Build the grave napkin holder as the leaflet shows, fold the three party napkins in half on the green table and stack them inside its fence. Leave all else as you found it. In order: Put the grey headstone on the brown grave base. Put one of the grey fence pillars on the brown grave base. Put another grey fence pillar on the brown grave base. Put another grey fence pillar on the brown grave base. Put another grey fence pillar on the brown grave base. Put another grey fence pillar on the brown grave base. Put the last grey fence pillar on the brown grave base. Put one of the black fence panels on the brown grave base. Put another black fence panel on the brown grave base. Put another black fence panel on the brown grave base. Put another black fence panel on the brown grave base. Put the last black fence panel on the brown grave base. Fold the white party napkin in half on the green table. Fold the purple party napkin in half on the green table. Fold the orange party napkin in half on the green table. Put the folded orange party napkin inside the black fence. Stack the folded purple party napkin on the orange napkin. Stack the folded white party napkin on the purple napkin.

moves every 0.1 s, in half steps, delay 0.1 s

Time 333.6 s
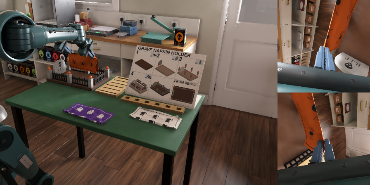C525 R431618639529575559532434568007e431561535 L390619658529575560469566432002e309561590

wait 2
R500504500 L500504500
R502508502500498500500 L502508502
R501516506 L503516505500500502500
R501522506 L503522505
R496524499498500502500 L500526498498500502500
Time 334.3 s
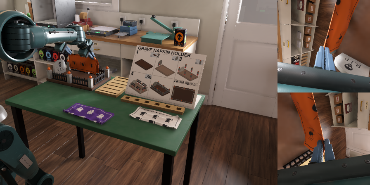C525 R431621640528575560532434568007e429563535 L390622658528575560468566432002e311563589

R495522491495500503500 L495526491495500503500
R492522485495500503500 L492522485495500503500
R493520481495500503500 L491518480493500503500
R491518478493500503500 L491518480493500503500
R489518480493500503500e506496499 L491518480493500503500
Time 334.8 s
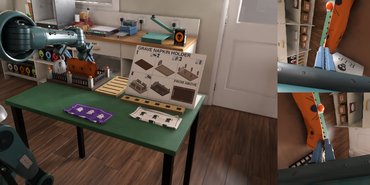C525 R429627636526579556534438571007e431565534 L388628654526579556466562429002e310565589

R489520480491500503500 L491522480491500503500
R491520480489500504500 L491522480489500504500
R491522480489500506500 L491522480489500506500
R493520481489500506500 L491520480489500506500
R491520480489500506500 L491520480489500504500
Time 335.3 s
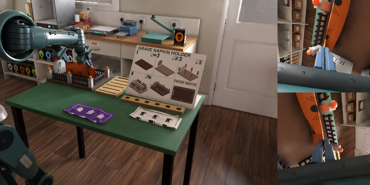C525 R426632631522584549536446576007e431565534 L386634649522585549464553424002e309566589

R491522480489500504500 L491520480487500504500
R491522480487500506500 L491522480487500506500
R491522480487500506500 L491522480487500506500
R491520480487500506500 L491522480487500506500e508500499
R489522480487500506500 L491522482487500508500
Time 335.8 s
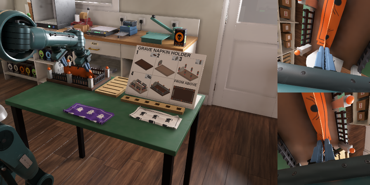C525 R424638626518590539538457582007e430568534 L383640644518591538461542418002e310568588

R491522480485500506500 L491520480487500508500
R491520482487500506500 L491520480487500506500
R492514487491500505500 L492514487489500504500
R495508491493500503500 L495510491493500503500
R499504496
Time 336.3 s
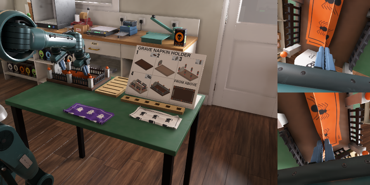C525 R422642621514595529540468586007e428570534 L381644640513595529460532414002e312569587

L500502498
hold
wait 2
R498502498498500502500 L498502498498500500500
R497504493 L497506493
R494510489495500503500 L496510489495500503500
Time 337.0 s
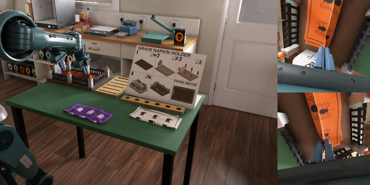C525 R422643621513595528540469586007e428570534 L381645639513595528459531414002e312569587

R492514485491500503500 L494514487493500505500
R492516485491500503500 L492516485491500503500
R490516484491500505500 L493516483489500502500
R493516483491500505500 L493516483489500504500
R492516485491500505500 L495516483491500505500
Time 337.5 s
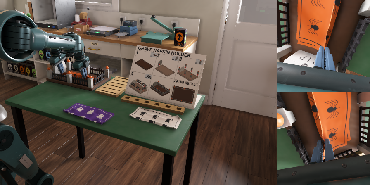C525 R420647617510597521541477588007e427572534 L379648635510597521459523412002e312571587

R494512489491500503500 L494514487493500505500
R495508493493500503500 L495508493495500503500
hold
L500500500498500500500
L500500500
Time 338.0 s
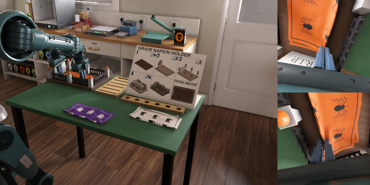C525 R419649615507598516542483589007e425573535 L378651633507598516458518411002e313572586

hold
R500500500500500500510 L500500500500500500512
hold
L500500500
hold
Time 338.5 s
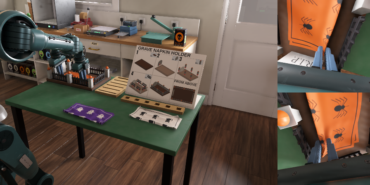C525 R419649615507598516542483589017e425573535 L378651633508598516458518411014e313572586

hold
hold
R500494500 L500494500
R500486500 L500486500
R502472500 L500474502
R502464500500502498500 L500464502
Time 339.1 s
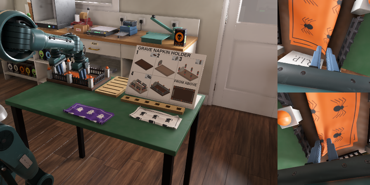C525 R419646615507598516542482589017e426572534 L378648633508598516458518411014e312571587

R502460500 L500460500502500500500
R500458500e519472497 L500458498
R498460498e519472495 L498460498
R500460498e517474497 L498458498
R498460500 L500460498
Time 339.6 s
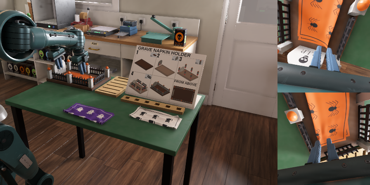C525 R419635614508598516542482589017e431565534 L378637632508598517458518411014e309565589

R500458500 L500458498e495470507
R498458498 L500458498e491474505
R498460498 L498460498e491480505
R498472500 L498472500
R500484500 L500482500
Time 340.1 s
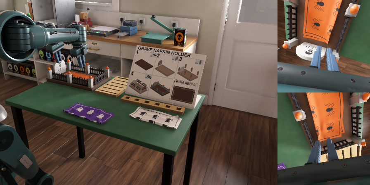C525 R418625614508598516542482589017e434560534 L378627632508598517458518411014e307560590

R500492500 L500492500
hold
hold
hold
R504506501502500500483
R506514501
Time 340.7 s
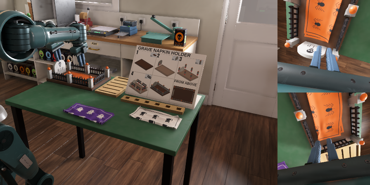C525 R418624614508598516542482589017e434560533 L378625632507598517458518411014e307559590

R512528502504500499500
R515538504505498497500
R518542503507498497500
R518540503506500499500
R518542503506500499500
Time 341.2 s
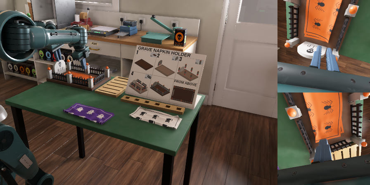C525 R422632615509597521541477588000e435565532 L378626632507598517458518411014e307559590

R515542504507500497500
R514544504
R510544504
R506544501
R504542501
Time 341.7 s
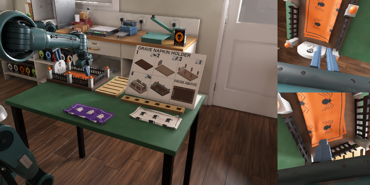C525 R426644616511597524541474587000e433571532 L378626632507598517458518411014e307559590

R504532501
R502520502
R502512502
R500512500
R500510500
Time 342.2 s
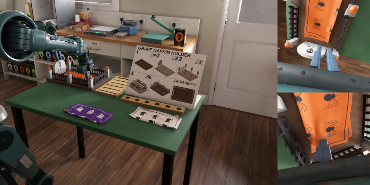C525 R426651616511597524541474587000e429575532 L378626632507598517458518411014e307559590

R500506500
R500504500
hold
hold
R500504502
R499504504
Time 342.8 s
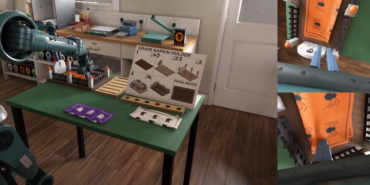C525 R426652616511597524541474587000e428575532 L378625632507598517458518411014e307559590

R499504506
R501504508
R500504510
R500504512
R500504510
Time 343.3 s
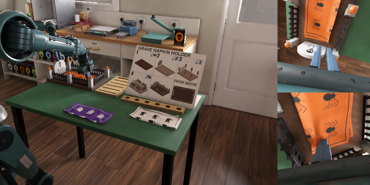C525 R426652618511597524541474587000e423576534 L378625632507598517458518411014e307559590

R499504506
R499504504
hold
hold
hold
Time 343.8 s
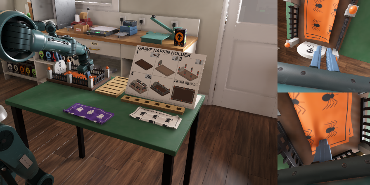C525 R426652620511597524541474587000e421576535 L378625632507598517458518411014e307559590

R500494498
R498482498
R499458496e541470494
R497438491498500500528
R499430482
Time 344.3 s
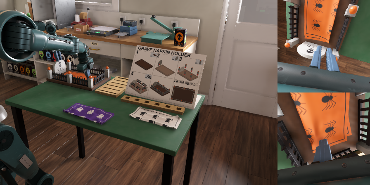C525 R426646619511597524541474587000e428570534 L378625632507598517458518411014e307559590

R494432477496500501500 L500502498500500500514
R494434473495500503500 L497500491
R493438468495500503500 L491500480498500500500
R489450456495500503500e546466477 L486500461
R482464445493500503500e545470473 L480500444498500502500
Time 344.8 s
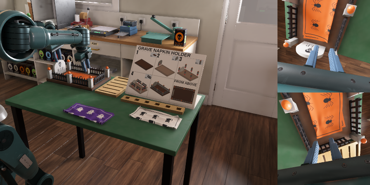C525 R424628612510597521541477588028e442560529 L377626629508598516458518411028e303559591

R478482436493500503500e543482468 L478498436496500501500
R474494433493500503500e537492469 L478498436496500501500
R474500431493500503500e533492473 L477500438496500501500
R474502433493500503500 L478502436
R476502431493500503500 L478502436496500501500
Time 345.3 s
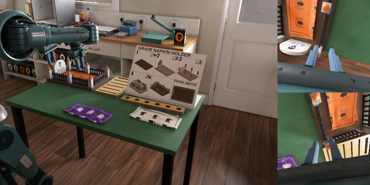C525 R418624594508598516542483589028e452557521 L371625612507599513458515410028e293558591

R476500431493500503500 L478500436495500503500
R474502431495500503500 L477506438495500503500e482498499
R474506433495500503500 L477514440496500501500e480498499
R474516435493500503500 L477520440496500501500
R473524437493500503500 L479526440496500501500
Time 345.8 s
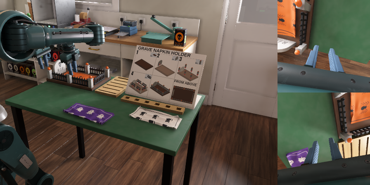C525 R412625576505599512542487590028e459558513 L365627595505599510458512410028e287559591

R475528437493500503500 L481530442496500501500
R475530439 L480532444495500503500
R475532439496500501500 L478532444495500503500
R475532441496500501500 L478532444496500501500
R475532439495500503500e502516490 L480530444496500501500
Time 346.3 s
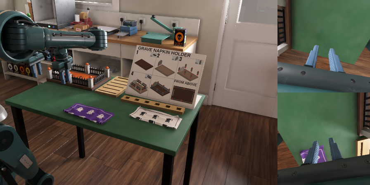C525 R405633559504600507542492590028e461563509 L359635579503600507458507410028e285564590

R473532439495500503500e504512490 L478532444495500503500
R475532439496500501500 L479532442496500501500
R475532443496500501500 L480530444496500501500
R481522456496500501500 L484522459
R488514472 L492514476
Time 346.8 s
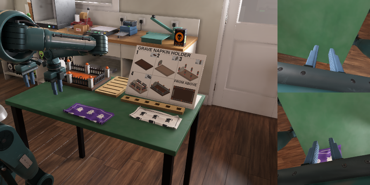C525 R399642543502600503542496590028e461567507 L354643564502600503458503409028e284570589

R496506487 L496508489
L499502496
hold
hold
B500499500
B500496500
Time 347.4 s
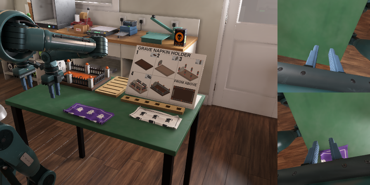C525 R398643541502600503543497590028e462568506 L353644562502600503458503409028e284570588

B499492500
B499488500
B499484500
B499479500
B498476500
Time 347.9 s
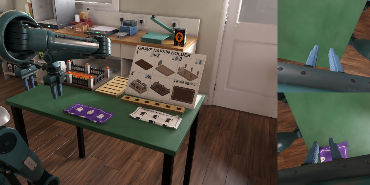C525 R403643538502600503543497590028e468568503 L358644559502600503458503409028e291570585

B498473500
B498470500
B498467500
B497466500
B497464500
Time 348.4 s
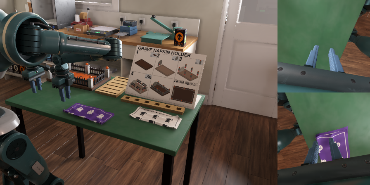C525 R417643530502600503542497590028e482568495 L372644551502600503458503409028e305570577

B497463500
B497462500
B497462500
B498462500
B498463500
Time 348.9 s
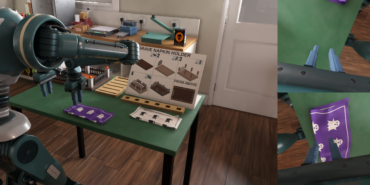C525 R435643520502600503542497590028e500568484 L390644541502600503458503409028e323570567

B497464500
B497465500
B498468500
B498470500
B498473500
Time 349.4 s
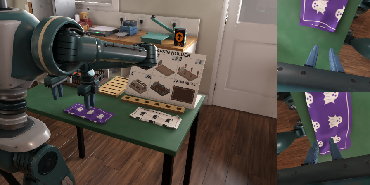C525 R451643511502600503543497590028e516568476 L406644532502600503458503409028e339570558

B498476500
B498480500
B499484500
B499488500
B500492500
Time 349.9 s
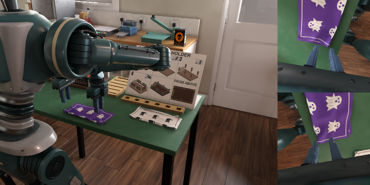C525 R461643505502600503543497590028e525568470 L416644526502600503458503409028e348570553

B500496500
hold
hold
L500500500
hold
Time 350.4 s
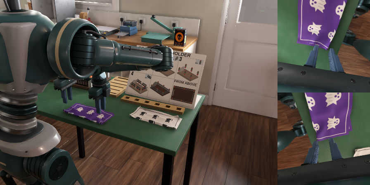C525 R462643505502600503543497590028e526568470 L417644526502600503458503409028e349570552

hold
R498504498 L500504498
R497510495 L498510498
R495522493 L497522495
R491530491 L495530493
R490532488 L495534491
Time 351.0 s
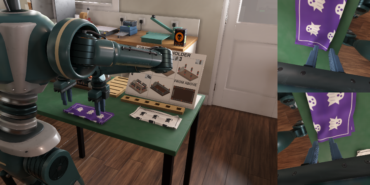C525 R462646504502600503543497590028e526570470 L417648525502600503458503409028e349572552

R492532489 L495534493
R493534491 L497534493
R495534495 L499534496
R498526498 L498526498
R500516498 L500516500
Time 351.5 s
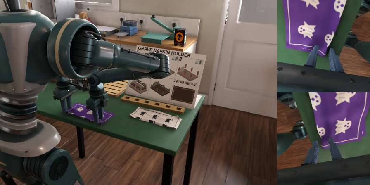C525 R460656501502600503543497590028e523576470 L416657523502600503458503409028e349577550

R500510500502500500500 L500510500
R500508500 L500510500
R500508500 L500508500
R500506500 L500506500
R500504500
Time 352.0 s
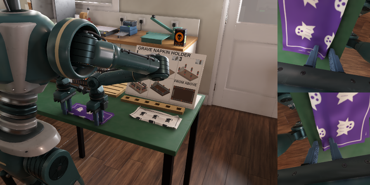C525 R460658501502600504543496590028e523577470 L416659523502600503458503409028e350578550

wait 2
R499502504 L500504502
R501502508500500500503
R502502511 L499504504
R502502511 L501504504
R502502511 L501504506
